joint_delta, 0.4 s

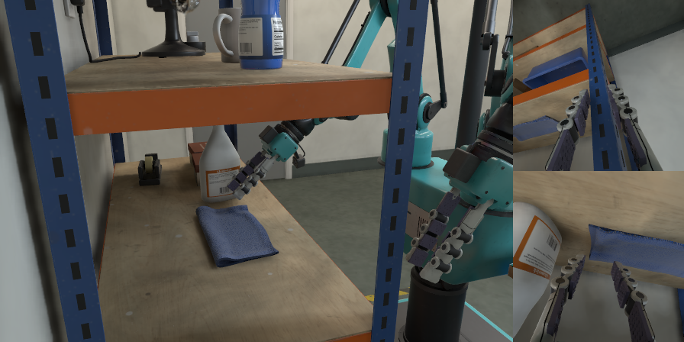R joints -27 26 140 -25 49 36, 631 38 863, 73 1 -68, -1 100 1, 45. L joints 46 16 125 24 75 -59, 471 494 895, 46 -8 -88, 17 98 0, 30. Torso joints 24. Camera 834 921 1192, -26 -92 -31, -96 27 -2

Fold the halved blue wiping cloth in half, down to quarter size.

R519537474549536453499
